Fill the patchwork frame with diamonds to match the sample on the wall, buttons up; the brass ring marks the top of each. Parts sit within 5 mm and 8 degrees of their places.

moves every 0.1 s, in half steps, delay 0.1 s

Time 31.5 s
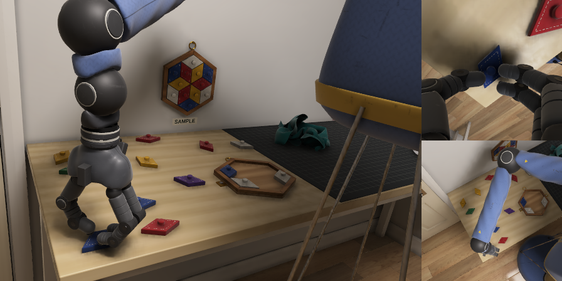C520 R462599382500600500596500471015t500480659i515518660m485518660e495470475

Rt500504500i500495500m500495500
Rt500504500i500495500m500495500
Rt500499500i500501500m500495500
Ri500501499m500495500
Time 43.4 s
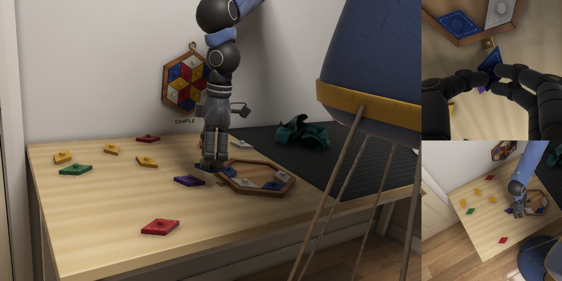C520 R512588453499600500516500401004t500484659i515513660m485509659e552458543

R580498566499524498500
R580498566500524500500e624488550
R581498568502524499500
R580498566502524499500
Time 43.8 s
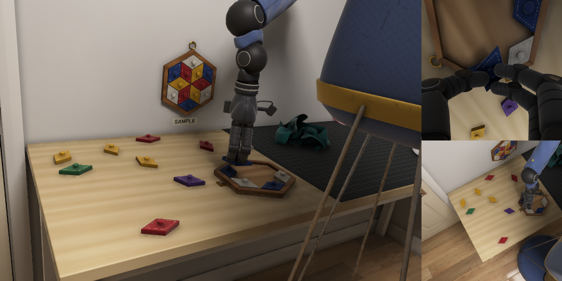C520 R530588468500600499497499400004t500484659i515513660m485509659e577457554

R579502565501524497500
R567510555499524498500e621502520
R549518542500524500500e591504511
R528518524502518499500
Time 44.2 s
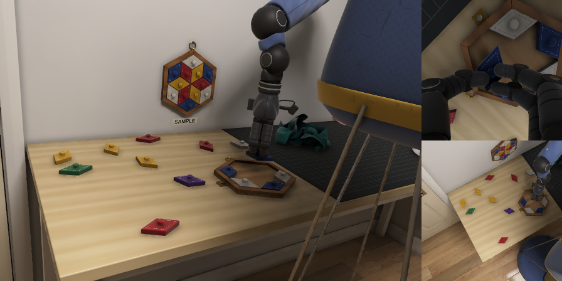C520 R545589481500600500481500402004t500484659i515513660m485509659e604456561

R513514507502512499500
R502508499
hold
hold
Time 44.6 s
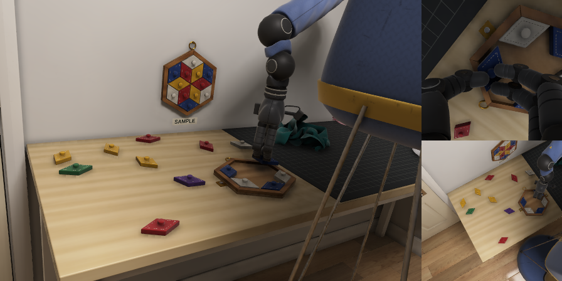C520 R550593486500600500469500405004t500484659i515513660m485509659e610458561

hold
R503502496500504500500
R504508495500506500500
R503516496
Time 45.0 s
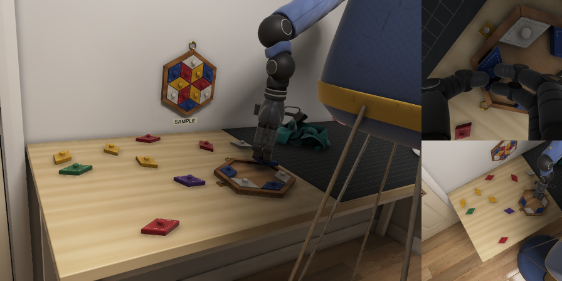C520 R551594486500600500467500405004t500484659i515513660m485509659e610458561

R501520497500502500500
R502516499
R503510501
hold
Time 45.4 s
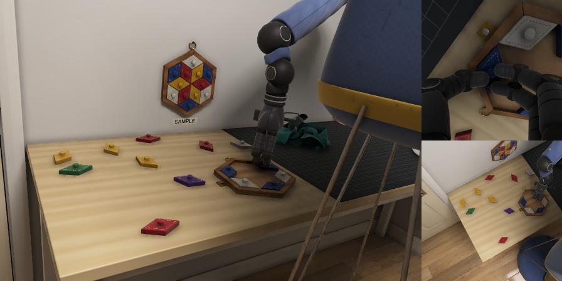C520 R551598486500600500466500406004t500484659i515513660m485509659e611461561

R501502497
R501500497
hold
hold
Rt500501500
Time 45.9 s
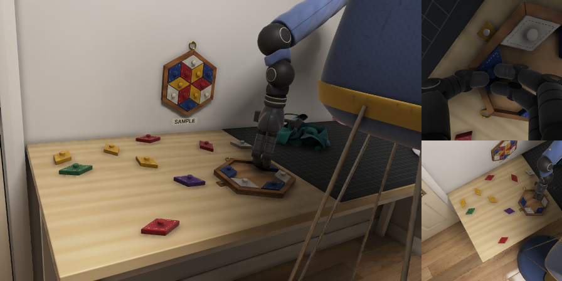C520 R551599486500600500466500406004t500484659i515513660m485509659e612462561

R501500497i500499500
Rt500499500i500501500m500501500
Rt500498500i500502500m500503500
Rt500496500i500504500m500504500
Rt500495500i500505500m500505500
Rt500493501i500507501m500508501
Rt500493501i500507501m500507501
R498494496i500506501
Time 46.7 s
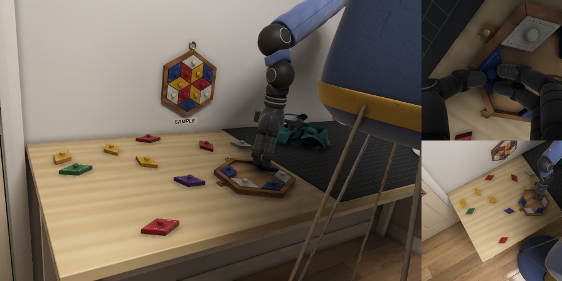C520 R552599486500600500466500406014t500479658i515517660m485515659e612462561

R498484496
R491468500500502500500t500501500i500501500m500501500
R473454509501508502500t500503500i500498500e494464501
R447456519501512502500
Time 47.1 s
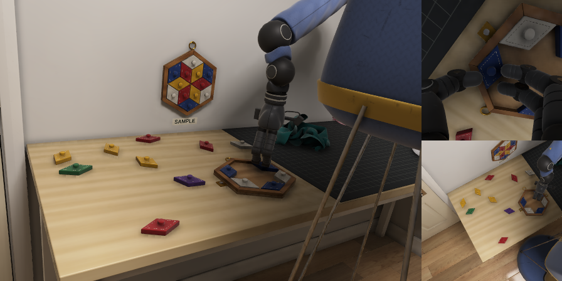C520 R551596486500600500466500406024t500475659i515523660m485520660e612460561

R417474528500514500500
R401488536500516500500
R396494539502516499500e443490494
R396496539503514501500e439488491
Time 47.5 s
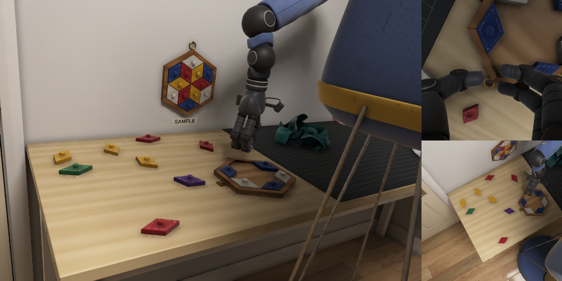C520 R534590493499600500456499410020t500478659i515521660m485520660e603455561

R397496536501514502500e442496488
R397496536501516502500e450502490
R397496536502516504500e445504486
R398498538502516504500e442502483
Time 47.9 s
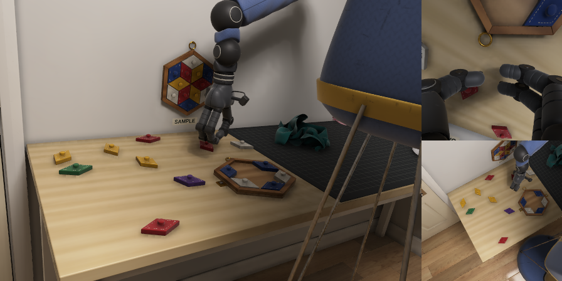C520 R511590501500600500446500416020t500478659i515521660m485520660e589453558

R398496538501516502500
R397496536501516502500
R397498536504516503500
R395498537504516503500e434506474
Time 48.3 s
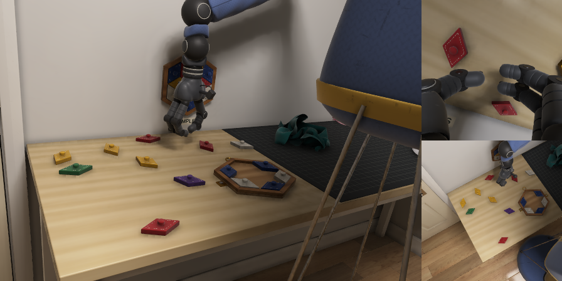C520 R489590510499600500436500423020t500478659i515521660m485520660e575454554

R398498538504514503500e432508470
R409504534502514504500e439516471
R427514525501516502500e447522472
R454518515503514501500
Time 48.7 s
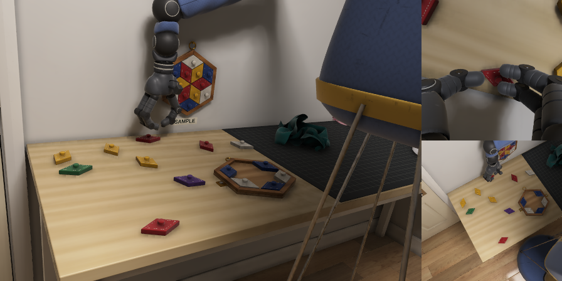C520 R469590518499600502429500430020t500478659i515521660m485520660e560455547

R479516507504510503500
R494510501
hold
hold
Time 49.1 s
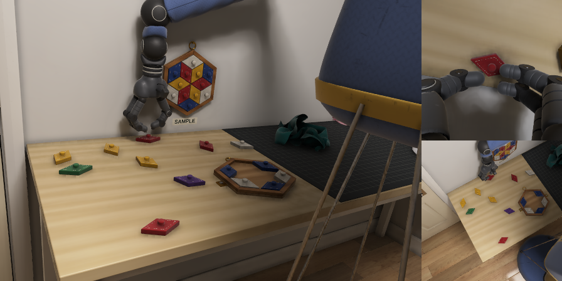C520 R460594521498600502422500437020t500478659i515521660m485520660e555459544

hold
R499514498
R499528498t500504500i500496500m500496500
R499528498500502500500t500505500i500495500m500495500
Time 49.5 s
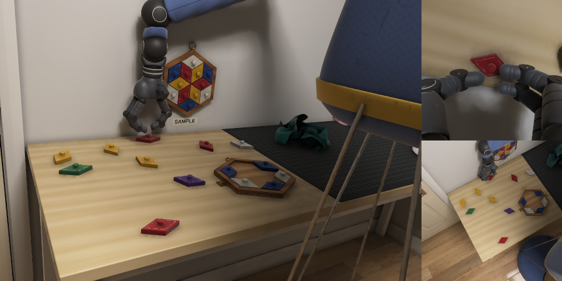C520 R460594521498600503423500437020t500478659i515521660m485520660e555460544

R499516498i500495500m500495500
R501506497t500504500i500495500m500495500
Rt500504500i500495500m500495500
Rt500499500i500495500m500495500
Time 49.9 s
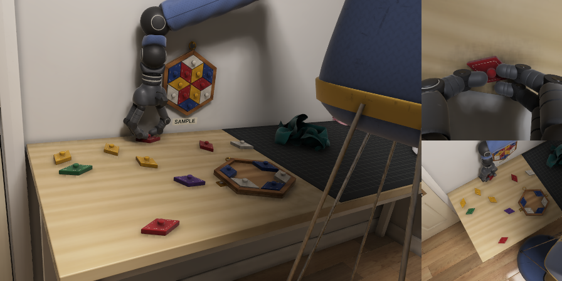C520 R459600521498600503422500437010t500483659i515515660m485515660e554463543

Rt500498499i500499500m500495500
Rt500500499m500498500
Rt500504498i500499499m500500499
Rt500505498i500497499m500499499
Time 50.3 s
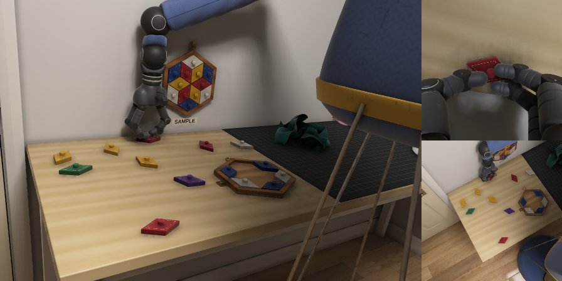C520 R459600521498600503422500437006t500482659i515513660m485509660e554463543

Rm500499499
R501496497i500496498
hold
R499494498t500503499
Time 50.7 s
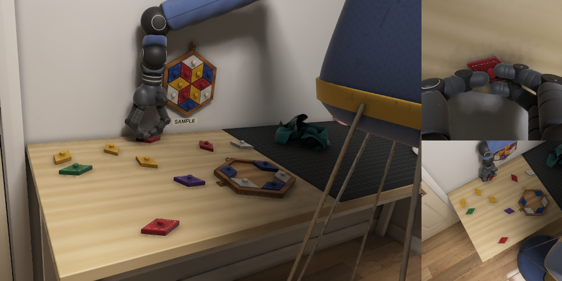C520 R460600521498600503422500437004t500484658i515513660m485509659e554463543

R499484498
R503472496
R513456491e509474509
R529444482500498500500e523464517
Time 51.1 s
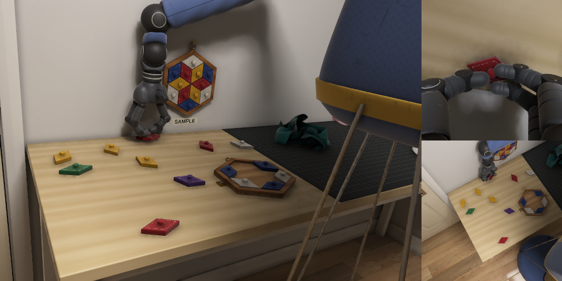C520 R460597521498600503422500438003t500485658i515513660m485509659e555461544

R556452469e543472525
R580472458e555488528
R590486453499498498500e553496524
R594496451e555502523
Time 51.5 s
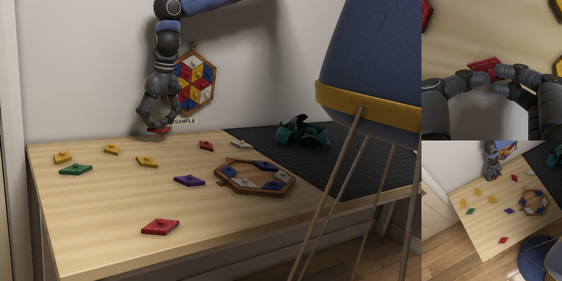C520 R471588515497600503422500437003t500485658i515513660m485509659e564455549

R594500451e557506522
R592500452499498498500e556506520
R591498450e552504518
R591498450e554510517
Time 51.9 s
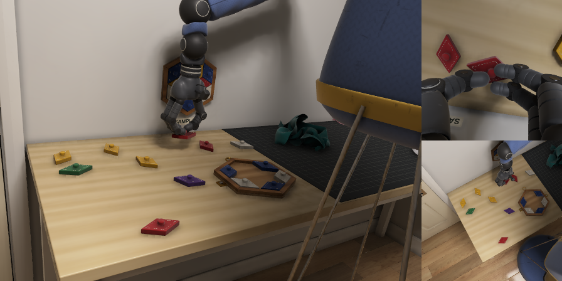C520 R492588505497600503423500436003t500485658i515513660m485509659e576455554

R592500452e553512515
R594500451499498498500e553508515
R594498451e549506512
R592498452e549510511
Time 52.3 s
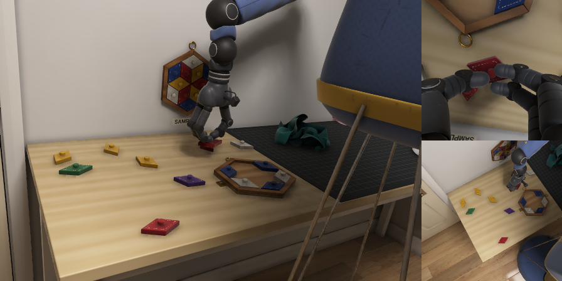C520 R512588495497600503424500435003t500485658i515513660m485509659e587456557

R592498452499498498500e548510509
R592498452e544510506
R591500450e544516506
R590504453e543520505
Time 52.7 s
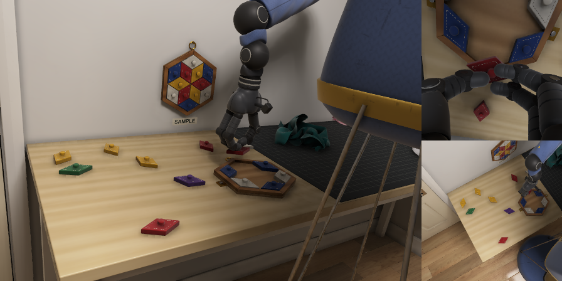C520 R530588486497600503425500434003t500485658i515513660m485509659e597458559

R578510459500498500500e539522502
R560516468
R534518480499498498500
R514516488
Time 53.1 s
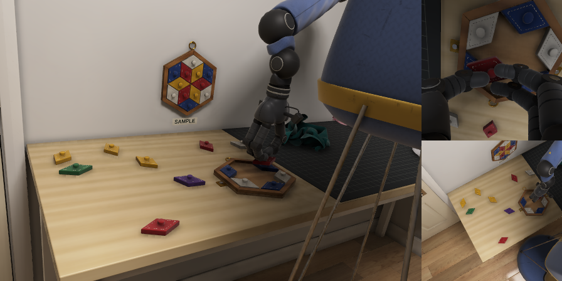C520 R548590478497600503425499434003t500485658i515513660m485509659e604463560

hold
hold
R501498497i500495498m500499500
hold
